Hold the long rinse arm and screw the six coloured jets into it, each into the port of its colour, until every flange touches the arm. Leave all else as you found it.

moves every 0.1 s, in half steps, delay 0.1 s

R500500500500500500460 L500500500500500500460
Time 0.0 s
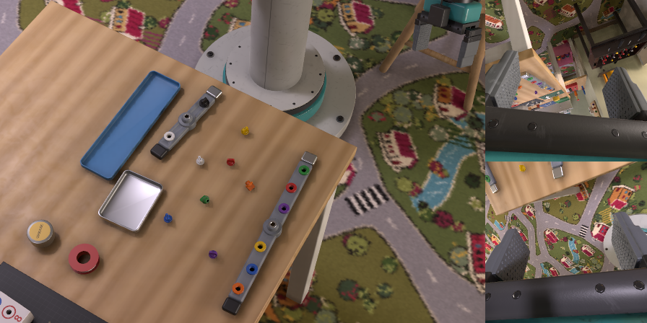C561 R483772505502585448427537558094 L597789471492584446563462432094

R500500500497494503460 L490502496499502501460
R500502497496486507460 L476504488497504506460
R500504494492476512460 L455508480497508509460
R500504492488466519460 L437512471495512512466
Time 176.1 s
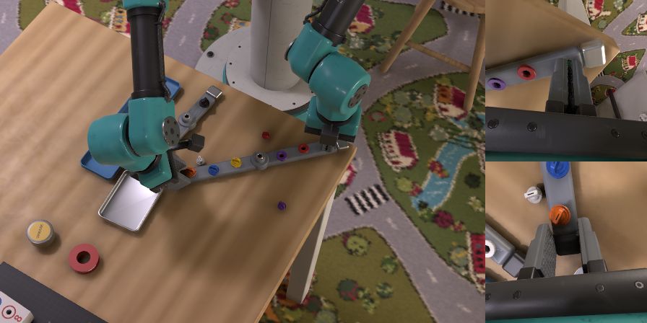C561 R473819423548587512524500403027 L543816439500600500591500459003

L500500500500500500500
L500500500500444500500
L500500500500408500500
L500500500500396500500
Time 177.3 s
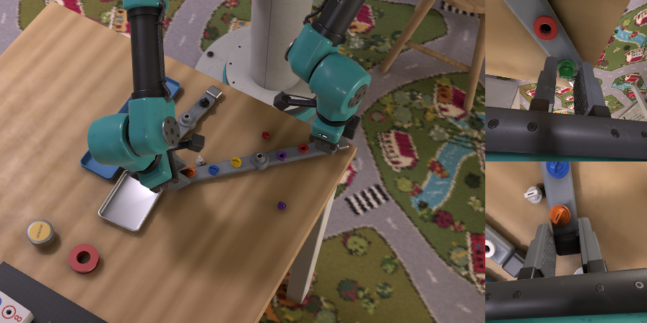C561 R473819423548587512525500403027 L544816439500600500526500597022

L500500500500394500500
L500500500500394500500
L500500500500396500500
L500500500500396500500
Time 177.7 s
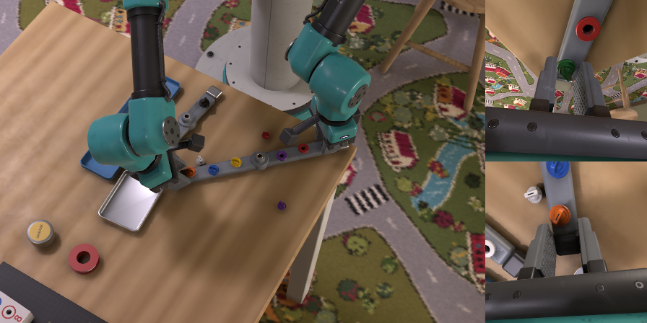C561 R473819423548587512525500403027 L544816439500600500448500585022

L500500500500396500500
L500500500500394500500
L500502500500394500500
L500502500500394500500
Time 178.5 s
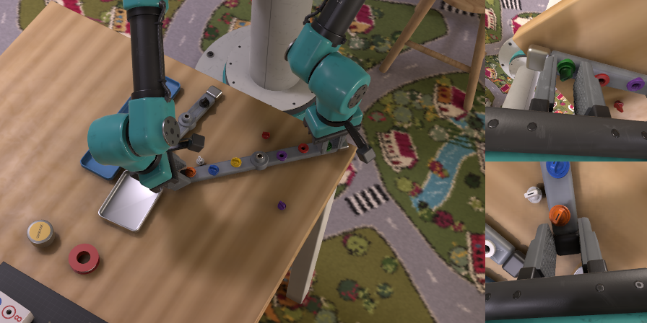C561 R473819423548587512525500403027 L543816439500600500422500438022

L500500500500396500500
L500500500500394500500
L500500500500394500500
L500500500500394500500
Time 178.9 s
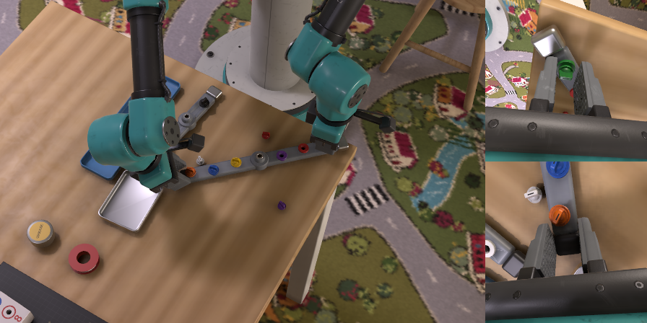C561 R473819423548587512525500403027 L543816439500600500479500402022

L500500500500394500500
L500500500500400500500
L500500500500436500500
L500500500500476500500
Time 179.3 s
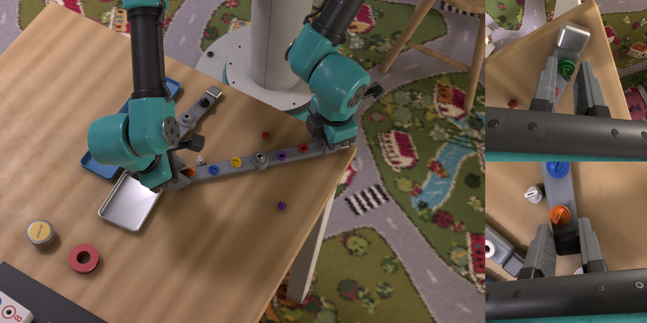C561 R473819423548587512525500403027 L544816439500600500554500416022

L500500500500496500500
hold
L500500500500500500478
hold
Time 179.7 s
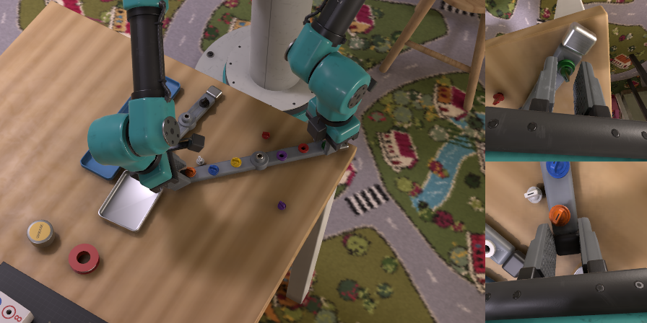C561 R473819423548587512525500403027 L544816439500600500555500417021

hold
hold
hold
hold
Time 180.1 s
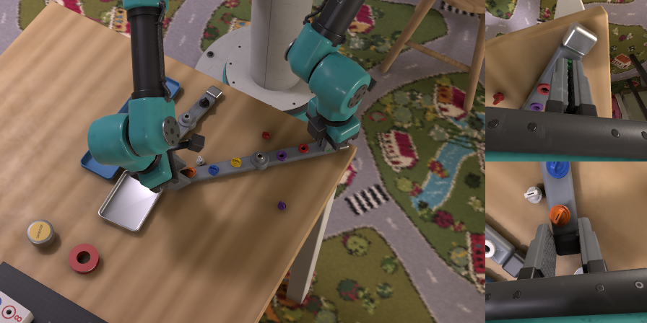C561 R473819423548587512525500403027 L544816439500600500555500417003

L500500500500506500500
L500500500500540500500
L500500500500580500500
L500500500500600500500
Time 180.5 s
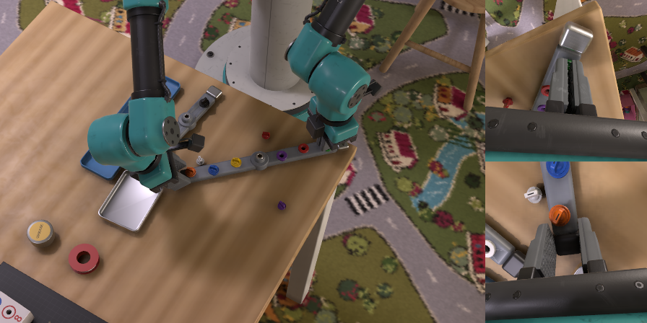C561 R473819423548587512525500403027 L544816439500600500528500404003

L500500500500606500500
L500500500500604500500
L500500500500604500500
L500502500500604500500
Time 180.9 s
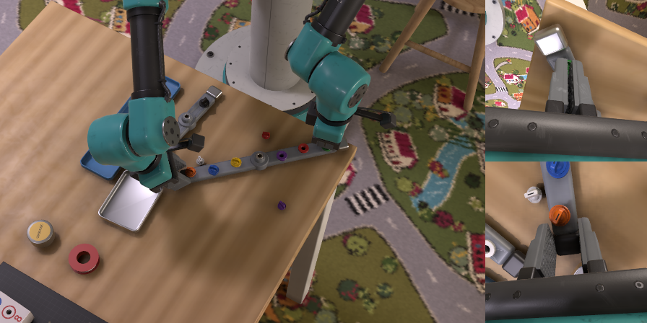C561 R473819423548587512525500403027 L543816439500600500451500413003

L500502500500606500500
L500500500500604500500
L500502500500604500500
L500502500500604500500
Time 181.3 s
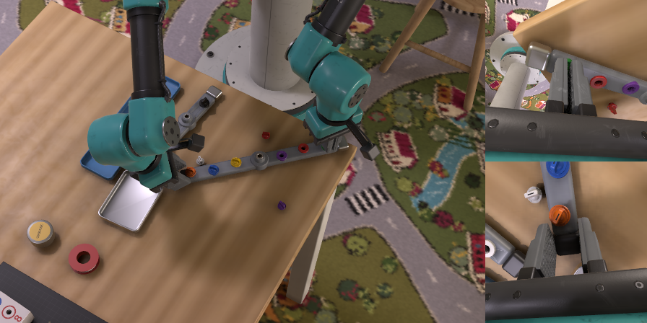C561 R473819423548587512525500403027 L543816439500600500403500474003

L500502500501606499500
L500502500501606499500
L500502500500606500500
L500502500500604500500
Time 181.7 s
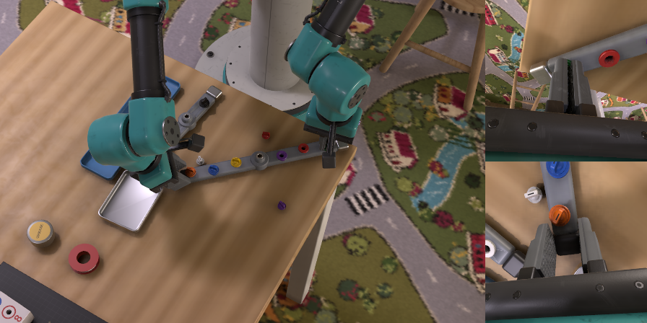C561 R473819423548587512525500403027 L543816439500600500414500551003

L500502500500606500500
L500502500500606500500
L500502500500606500500
L500502500499606499500
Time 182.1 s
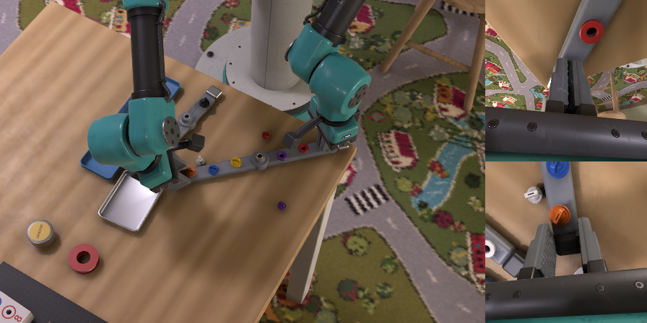C561 R473819423548587512525500403027 L543816439500600500477500597003

L500502500500604500500
L500502500500604500500
L501502499500604500500
L501502499500604500500
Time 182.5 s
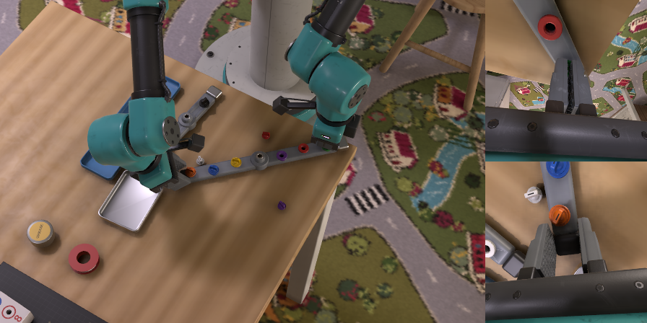C561 R473819423548587512525500403027 L543817439500600500553500585003

L500502500500606500500
L500502500499606499500
L500502500500604500500
L500502500500604500500
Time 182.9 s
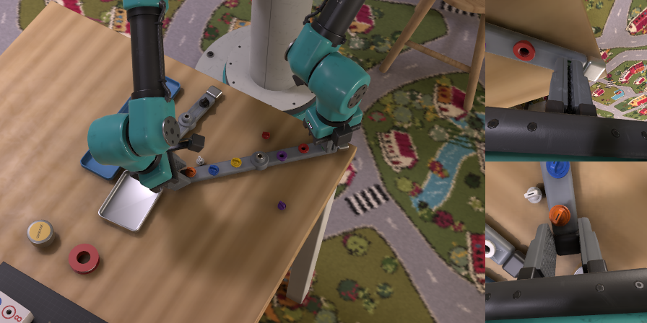C561 R473819423548587512524500403027 L543817439500600500598500522003

L500502500500606500500
L500502500500604500500
L500502500500584500519
L500502500500542500500
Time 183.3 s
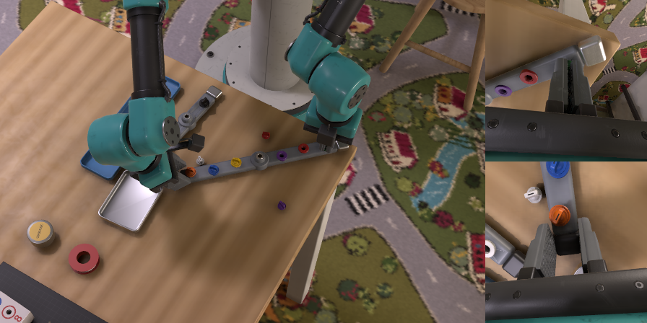C561 R473819423548587512525500403027 L544817439500600500585500448013

L500502500500488500500
L500500500499436501500
L500498500499404501500
L500498500500394500500
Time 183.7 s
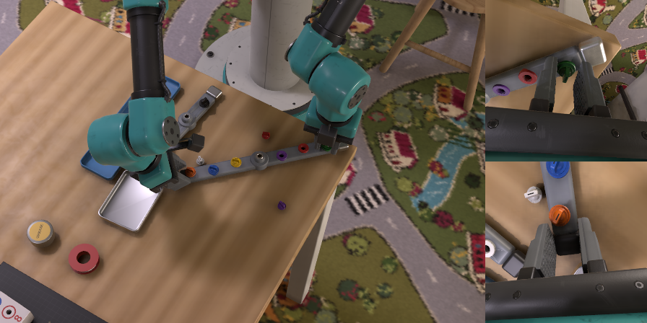C561 R473819423548587512525500403027 L544817439500600499600500497022

L500500500500396500500
L500500500500396500500
L500500500500396500500
L500500500500394500500
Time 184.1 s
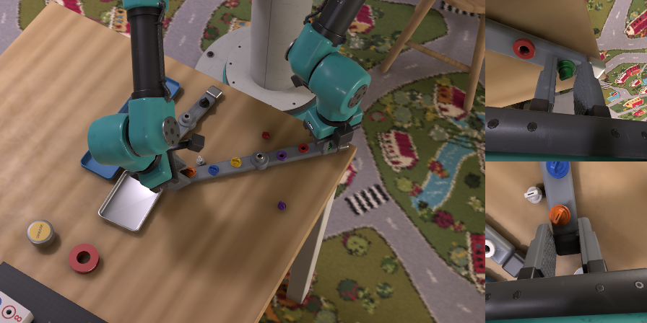C561 R473819423548587512525500403027 L544817439500600500573500569022

L500500500500394500500
L500500500500396500500
L500500500501396501500
L500500500501396501500
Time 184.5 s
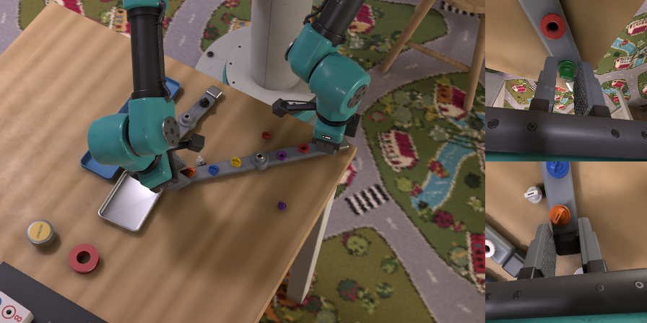C561 R473819423548587512525500403027 L543817439500600500512500599022

L500500500500396500500
L500500500500394500500
L500498500500392500500
L500498500500394500500
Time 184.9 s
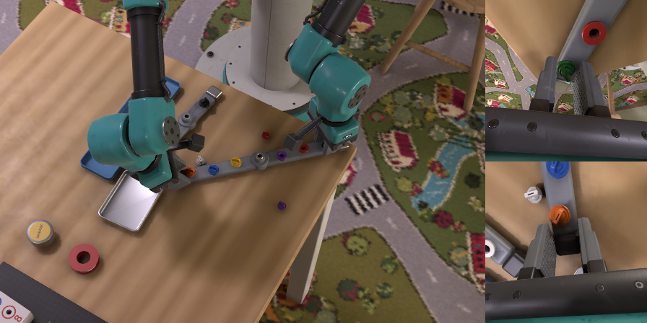C561 R473819423548587512525500403027 L544817439500600500437500578022

L500500500500396500500
L500500500500396500500
L500500500500394500500
L500500500500394500500
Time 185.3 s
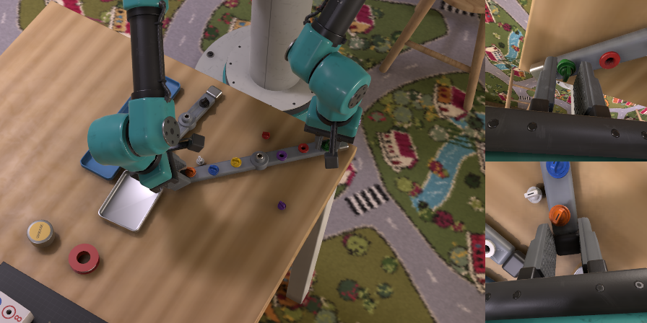C561 R473819423548587512525500403027 L544816439500600500400500499022

L500500500500396500500
L500500500500396500500
L500500500500394500500
L500500500500394500500
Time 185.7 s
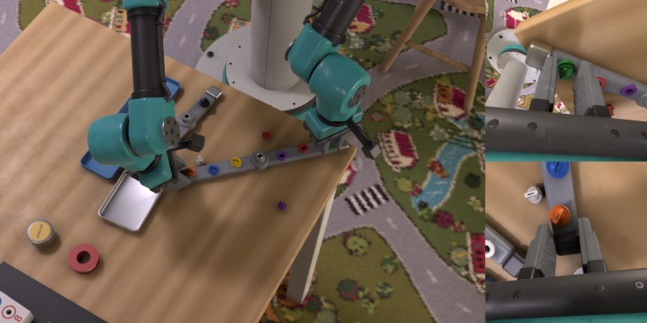C561 R473819423548587512525500403027 L544817439500600500424500435022

L500500500499396501500
L500500500499394501500
L500500500500394500500
L500500500500396500500
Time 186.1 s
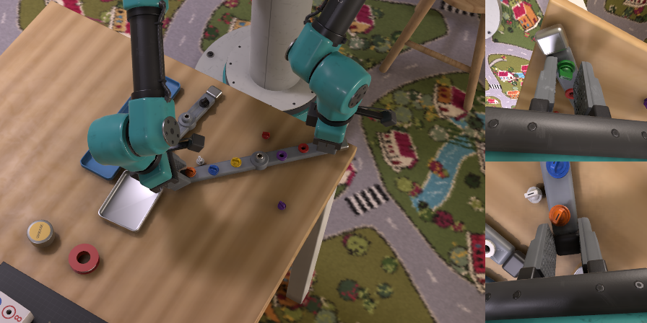C561 R473819423548587512525500403027 L544817439500600500502500400022

L500500500500394500500
L500500500500404500500
L500500500500442500500
hold
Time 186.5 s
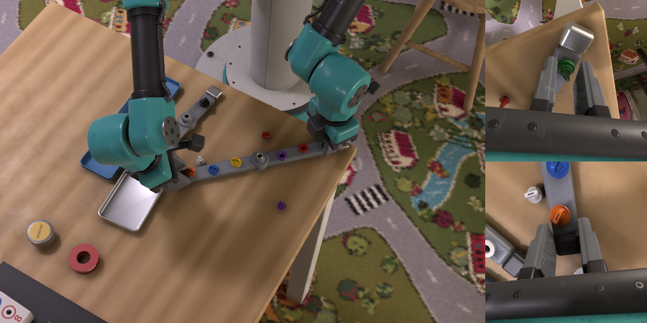C561 R473819423548587512525500403027 L544816439500600500555500416022

L500500500500498500500
hold
L500500500500500500478
hold
hold
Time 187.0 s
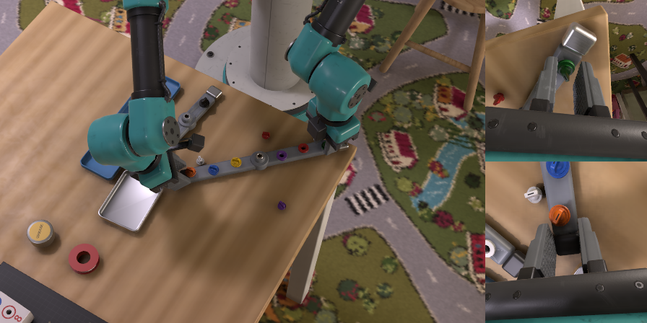C561 R473819423548587512525500403027 L544816439500600500555500416012

hold
hold
hold
L500500500500510500500
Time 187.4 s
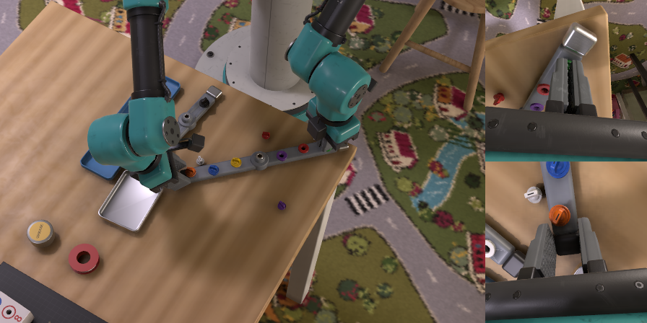C561 R473819423548587512525500403027 L544816439500600500555500416003

L500500500500548500500
L500500500500586500500
L500500500500602500500
L500500500500604500500
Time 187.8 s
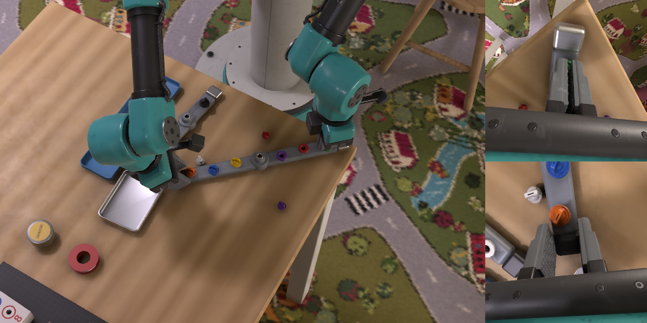C561 R473819423548587512525500403027 L544817439500600500503500400003

L500500500500604500500
L500500500500606500500
L500500500500606500500
L500500500500606500500
